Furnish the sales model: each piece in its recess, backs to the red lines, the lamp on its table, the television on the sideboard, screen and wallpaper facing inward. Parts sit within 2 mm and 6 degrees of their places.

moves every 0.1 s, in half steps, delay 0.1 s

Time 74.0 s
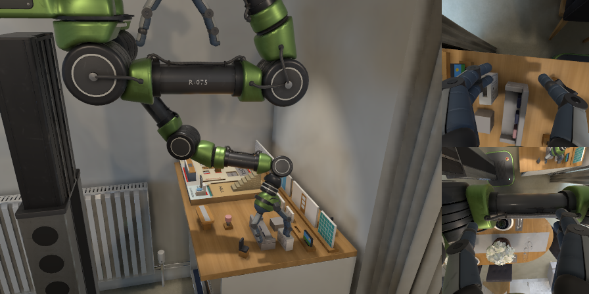C522 R478510426501600500597499523126t500425646i512574647m488574647e530531435 L544673488519593470404512476078t500548645i512453647m488453647e467601521

hold
hold
L498498503
hold
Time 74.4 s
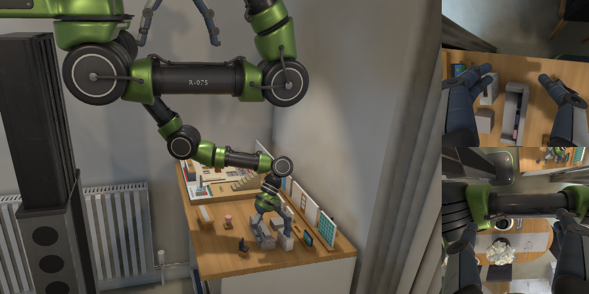C522 R478510426500600500597500523126t500425646i512574647m488574647e530531435 L545673488519593470404512476078t500548645i512453647m488453647e467601521

hold
hold
hold
B500503500
B500513500
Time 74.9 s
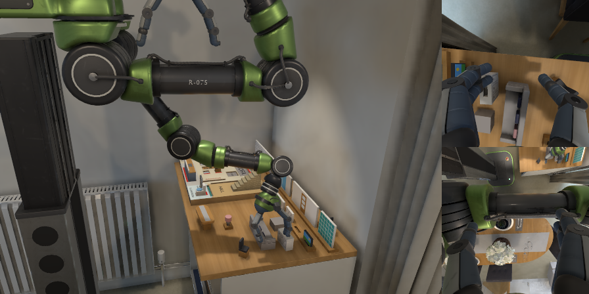C522 R478510426501600500597499523126t500425646i512574647m488574647e530531436 L545673488519593470404512476078t500548645i512453647m488453647e467601521

B500529500
B499543500
B499550500
B499547501
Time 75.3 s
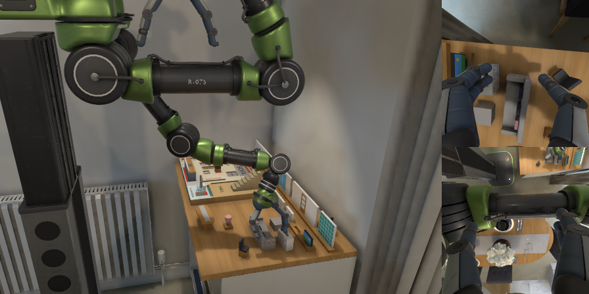C522 R475510436500600501597500523126t500425646i512574647m488574647e526531453 L542673499519594470404512476078t500548645i512453647m488453647e463602536

B500537501
B500520500
L503500481502500501500
hold
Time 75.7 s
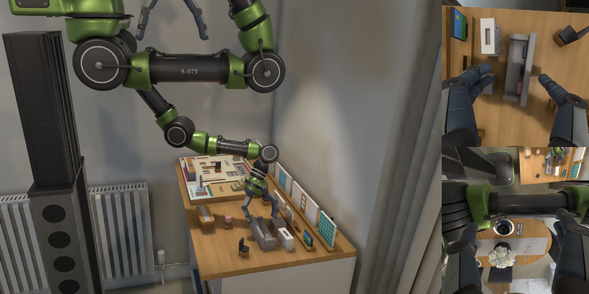C522 R471509456501600499597499523126t500425646i512574647m488574647e524532459 L538673516519593469404512476078t500548645i512453647m488453647e461601546

hold
L496498502
hold
hold
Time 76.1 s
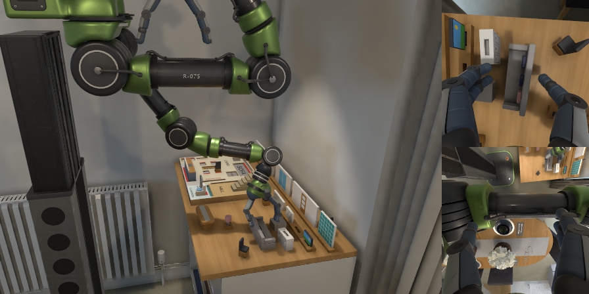C522 R473510447500600501597500523126t500425646i512574647m488574647e524531460 L539674510518594470404511476078t500548645i512453647m488453647e461601545

hold
hold
hold
hold
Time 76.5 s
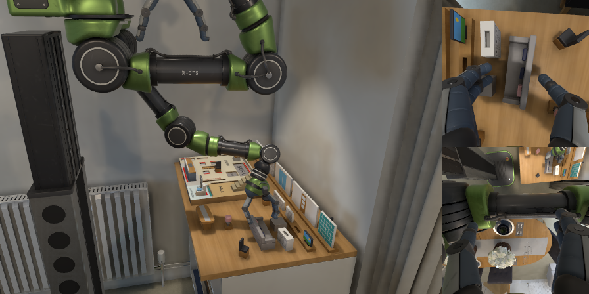C522 R472509452501600500597499523126t500425646i512574647m488574647e524531460 L539673514519593469404511476078t500548645i512453647m488453647e461601546

hold
L496498502
hold
L493502507
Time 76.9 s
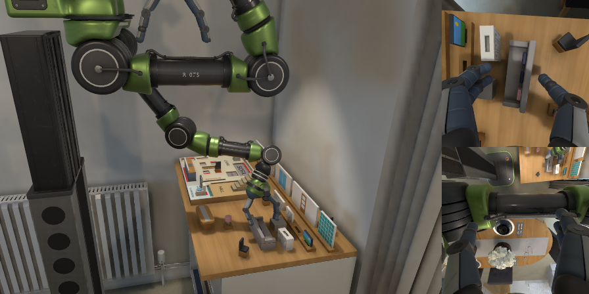C522 R472510450500600500597500523126t500425646i512574647m488574647e524531460 L539673512519593470404511476078t500548645i512453647m488453647e461601546

L491504506
hold
hold
hold
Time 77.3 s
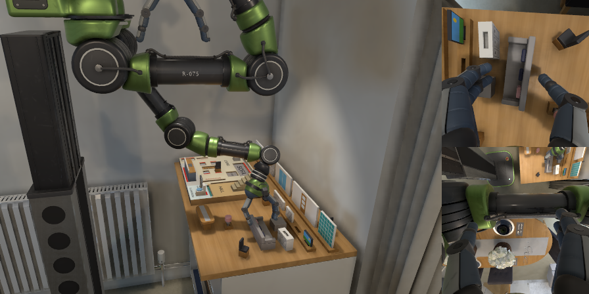C522 R472510451501600500597499523126t500425646i512574647m488574647e524531460 L538674513519593469404511476078t500548645i512453647m488453647e460602546

hold
hold
hold
hold
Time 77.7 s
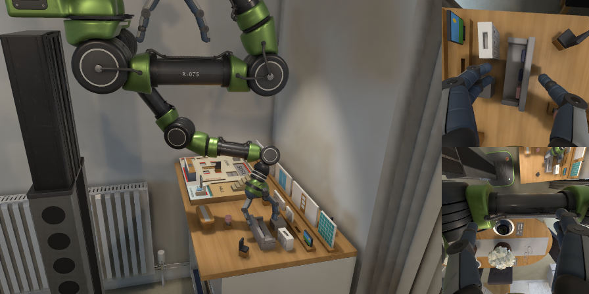C522 R472510451501600500597500523126t500425646i512574647m488574647e524531460 L538674513519593469404511476078t500548645i512453647m488453647e460602546

L496498502
hold
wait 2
L496514499498498499500t500495500i500505500m500504500
L497530498
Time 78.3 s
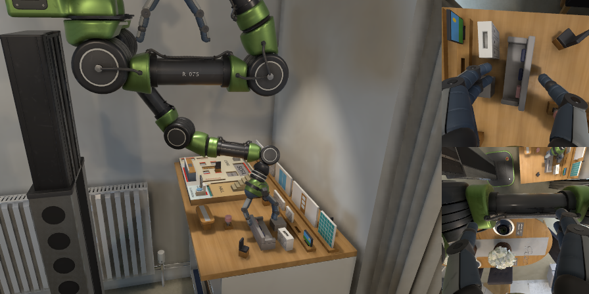C522 R472510451501600500597499523126t500425646i512574647m488574647e524531460 L538674513519593469404511476078t500548645i512453647m488454647e460602546

L497548498t500495500i500505500m500504500
L498552499t500495500i500505500m500505500
L497550501t500495500i500505500m500505500
L497542501t500495500i500505500m500505500
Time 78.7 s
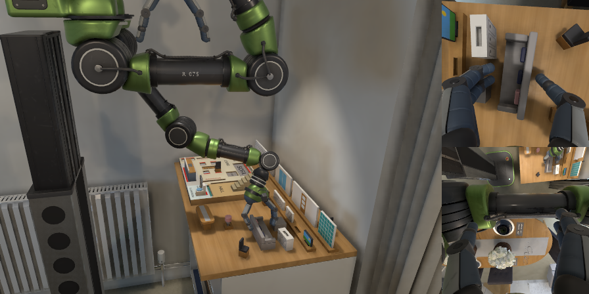C522 R472510451501600500597499523126t500425646i512574647m488574647e524531460 L538682513519593469404511475066t500542645i512459647m488459647e463600546

L499528502t500495500i500505500m500505500
L497516501t500495500i500505500m500505500
L496508502t500495500i500505500m500505500
Lt500495500i500505500m500505500
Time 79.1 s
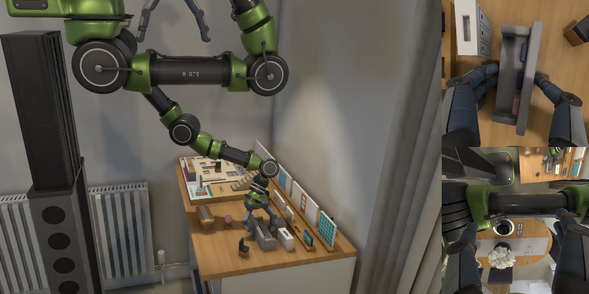C522 R472510451501600500597500523126t500425646i512574647m488574647e524531460 L538687513519593469404511475053t500535645i512465647m488465647e465598545

Lt500495500i500500499m500505500
Lt500497499i500502499m500502499
Lt500492499i500507499m500506499
L497496501t500488497i500511499m500510498
L497488501t500487497i500512498m500511498
L496474502t500487497i500512498m500512498
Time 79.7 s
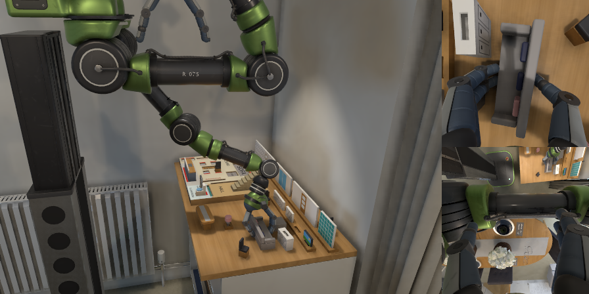C522 R472510451500600500597500523126t500425646i512574647m488574647e524531460 L538687513519593469404511475049t500533645i512466647m488466647e465598545

L495450508500494500500t500487497
L491430521500484500500
L485414545500468500500
L479406572500450500500
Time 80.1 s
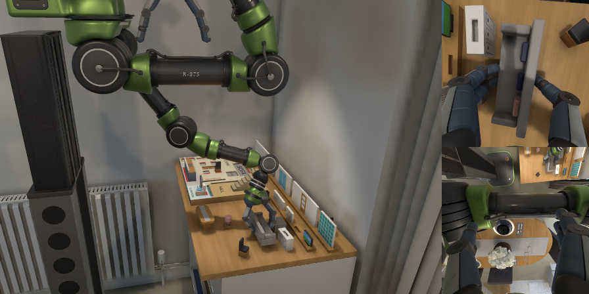C522 R472510450500600500597500523126t500425646i512574647m488574647e524531460 L537679515521593470405511470049t500533645i512467646m488467647e457604548

L474402602500432500500
L471400622498416499500
L470400633498406499500
L471402639498402499500
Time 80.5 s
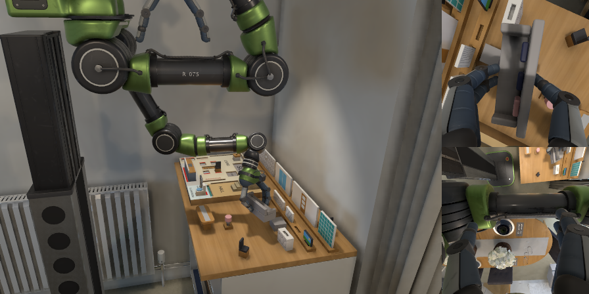C522 R472510451500600500597500523126t500425646i512574647m488574647e524531460 L533661535532593483430512430049t500533645i512467646m488467647e441613554

L474408638500400500500
L477418641500400500500
L479438639500400500500
L482460641500400500500
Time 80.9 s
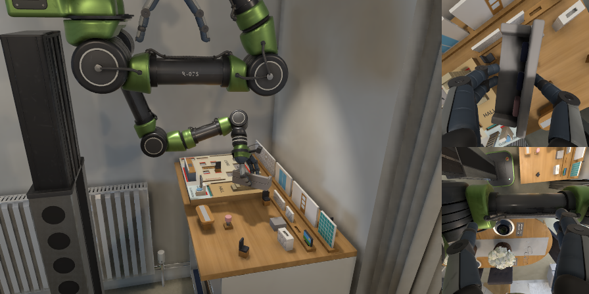C522 R472510451501600500597500523126t500425646i512574647m488574647e524531460 L529647559536593504481511402049t500533645i512467646m488467647e431616558

L485482640500400500500
L486500642502400501500
L489520641502400501500
L491536642503400499500
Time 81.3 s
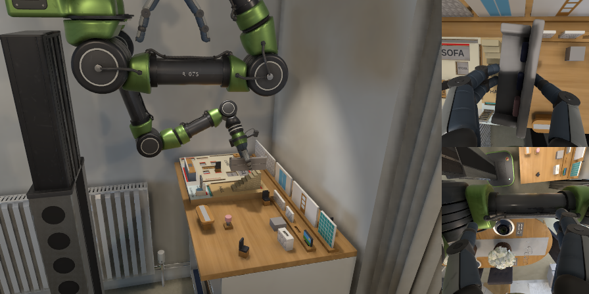C522 R472510451501600500597500523126t500425646i512574647m488574647e524531460 L527645581529593521532511406049t500533645i512467646m488467647e427617560

L495554643503400499500
L497568644503400499500
L499576645503400499500
L500580646503400499500
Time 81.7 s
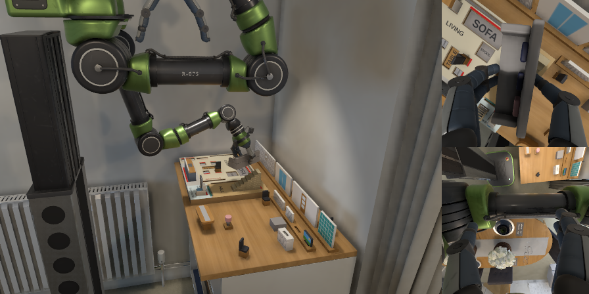C522 R472510451501600500597499523126t500425646i512574647m488574647e524531460 L526655606512594533579512440049t500533645i512467646m488467647e429616564

L504580644503400499500
L506578640503404499500
L506570626503414499500
L507560607503428499500
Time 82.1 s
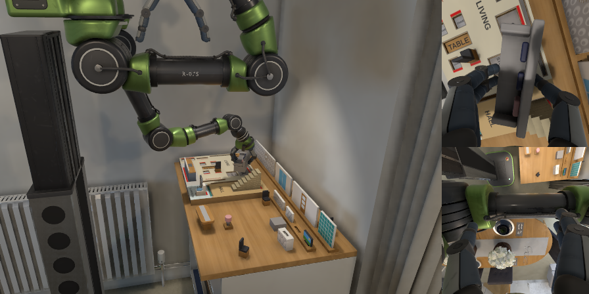C522 R472510451501600500597499523126t500425646i512574647m488574647e524531460 L527669630491593534599512494049t500533645i512467646m488467647e440611572

L505544577503448499500
L503530550503466499500
L501514524503482499500
hold
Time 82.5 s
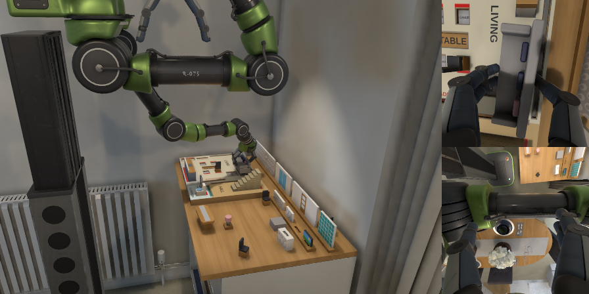C522 R472510451501600500597500523126t500425646i512574647m488574647e524531460 L527677644480593531596512525049t500533645i512467646m488467647e448606579

hold
hold
hold
hold
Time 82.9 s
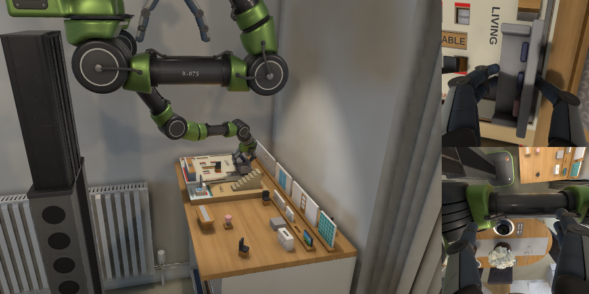C522 R472510451501600500597499523126t500425646i512574647m488574647e524531460 L527677644480593531596512526049t500533645i512467646m488467647e448605579

hold
L499498497
hold
L501496496
L499496497
hold
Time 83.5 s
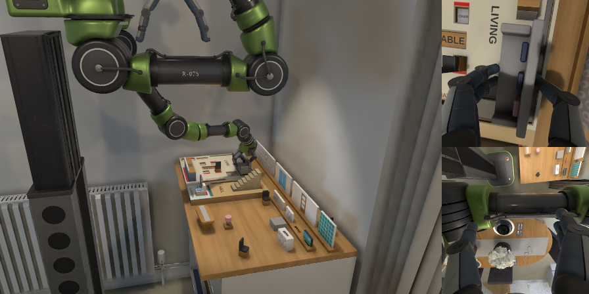C522 R472510451501600500597499523126t500425646i512574647m488574647e524531460 L528677644480593531596512526049t500533645i512467646m488467647e449605579

hold
L496500502
L494504506500498500500
L494508506
L496510502
L498510499
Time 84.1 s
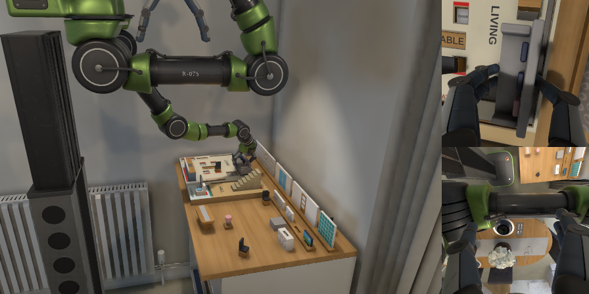C522 R472510451501600500597499523126t500425646i512574647m488574647e524531460 L527679645480593531596512527049t500533645i512467646m488467647e449605579

L499510497
L499510497501500498500
L498508499
L497506498
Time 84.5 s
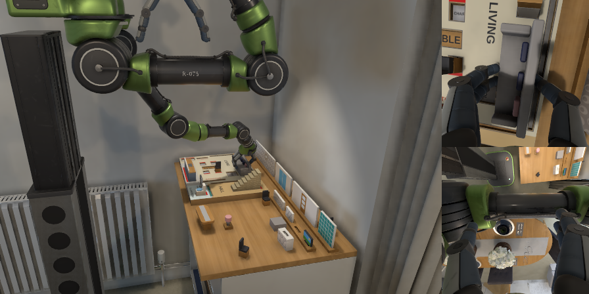C522 R472510451501600500597500523126t500425646i512574647m488574647e524531460 L527681645480593531596512527049t500533645i512467646m488467647e450605580

hold
hold
L498496499t500490498i500509499m500508499
L498494499t500497500i500503500m500503500
L498492499t500501500i500499500m500499500
